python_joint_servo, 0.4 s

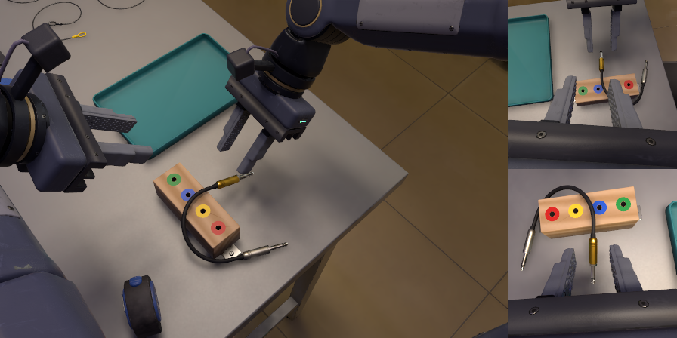R joints -29 51 -16 72 31 60 87, 545 70 949, -5 56 -83, 100 10 0, 36. L joints 5 34 -7 64 29 87 71, 560 199 1067, 2 -71 -71, -100 5 -8, 34. Torso joints 477. Camera 251 262 1499, 41 -31 -86, -55 -83 4
right.servo_j([-0.501, 0.891, -0.287, 1.260, 0.545, 1.049, 1.518])
right.gripper.move(0.036)
left.servo_j([0.083, 0.594, -0.130, 1.111, 0.505, 1.513, 1.241])
left.gripper.move(0.034)
torso.move(0.477)

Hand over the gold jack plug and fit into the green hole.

right.servo_j([-0.649, 0.921, -0.426, 1.248, 0.408, 1.052, 1.730])
